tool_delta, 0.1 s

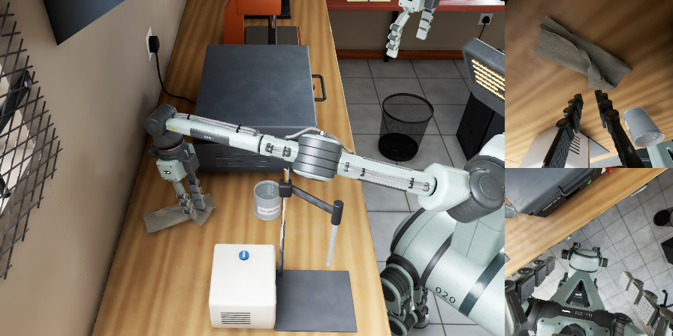R 377 607 1085, 0 100 0, 72 0 69, 116. L -145 870 794, 22 97 -14, 43 4 90, 26. Camera 932, -1 68 73, 100 1 0

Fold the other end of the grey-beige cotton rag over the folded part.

R500500500 L496503516498495507500
